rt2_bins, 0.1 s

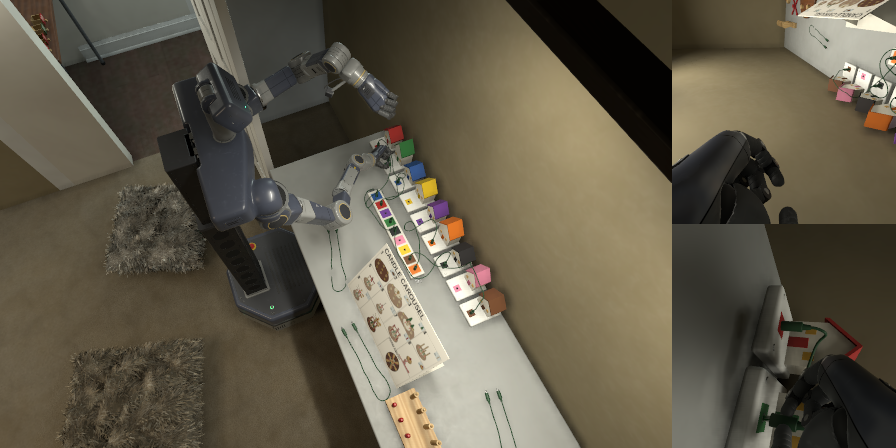R 652 71 39, 69 -31 -65, 46 89 6, 1, tips 17 35 106, 19 56 108, 7 45 63, -10 43 56, -22 42 51. L 559 -48 553, 76 -6 -64, 8 100 0, 11, tips 17 -28 106, 18 -65 108, 6 -43 75, -10 -40 66, -22 -39 60. Base. Camera 76 -867 1607, 14 43 -89, 93 -37 -3

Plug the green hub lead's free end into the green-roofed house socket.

0 128 129 128 132 132 128 255 128 128 128 128 128 128 128 128 128 128 128 128 128 128 128 128 128 128 128 128 128 225 128 128 128 128 128 128 128 128 128 128 128 128 128 128 128 128 128 128
